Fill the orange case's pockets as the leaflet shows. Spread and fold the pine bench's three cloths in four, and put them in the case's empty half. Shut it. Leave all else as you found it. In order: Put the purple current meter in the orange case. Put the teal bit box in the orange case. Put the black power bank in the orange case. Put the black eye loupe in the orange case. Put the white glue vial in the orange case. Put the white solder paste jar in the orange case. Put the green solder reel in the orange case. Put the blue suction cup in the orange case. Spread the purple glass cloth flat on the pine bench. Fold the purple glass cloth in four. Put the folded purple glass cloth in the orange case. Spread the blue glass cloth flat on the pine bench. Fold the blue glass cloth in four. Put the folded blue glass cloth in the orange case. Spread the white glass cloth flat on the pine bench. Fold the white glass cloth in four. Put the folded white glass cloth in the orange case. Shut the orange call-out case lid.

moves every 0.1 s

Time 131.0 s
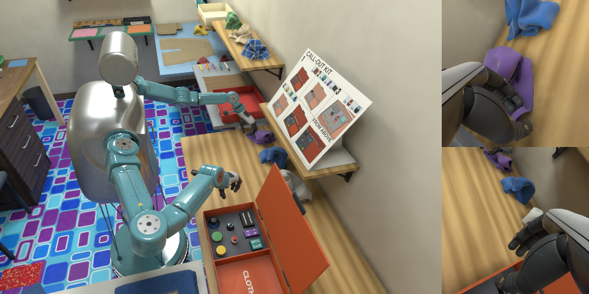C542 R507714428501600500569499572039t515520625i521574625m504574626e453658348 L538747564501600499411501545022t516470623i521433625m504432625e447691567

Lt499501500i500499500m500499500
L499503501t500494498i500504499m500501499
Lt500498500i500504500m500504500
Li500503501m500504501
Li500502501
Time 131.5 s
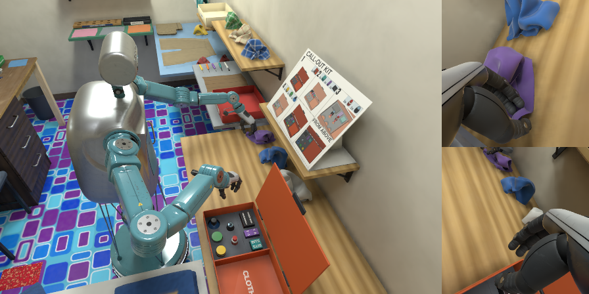C542 R507714428501600500569499572039t515520625i521574625m504574626e453658348 L538747564501600499411501545019t515469624i521435625m504436625e447691567

Lt500498500i500502500m500501500
Lt500500501i500502500m500503500
Lt500499500i500502500m500502500
Lt501491498i500507498m500504499
Lt500498500i500501500m500501500
Lt500494498i500504499m500502499
L499503500t500492498i500505499m500503499
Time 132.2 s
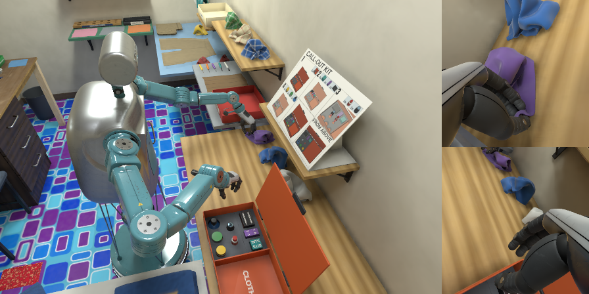C542 R507714428501600500569499572039t515520625i521574625m504574626e453658348 L537747564501600499411501545009t516464624i521440625m504440625e447691567

Lt501489497i500507498m500504499
Lt502484494i499511496m500506498
Lt502483492i499512495m500507497
Lt502481491i499514494m500507497
L499503500
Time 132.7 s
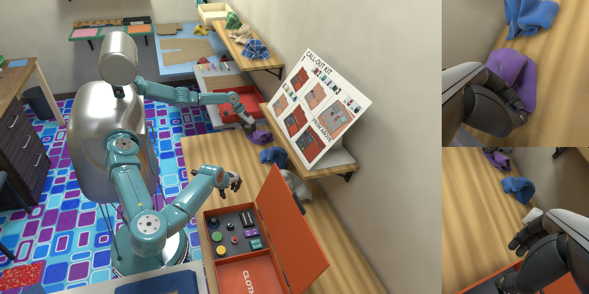C542 R507714428501600500569499572039t515520625i521574625m504574626e453658348 L537747564501600499411501545000t516457622i520444624m504445623e447691567

Lt502481491m501506498
Li500515494m501506498
Lt503480491
Lm500507497
Li498515494
Lt501479490
Li497516493
Lm500506498
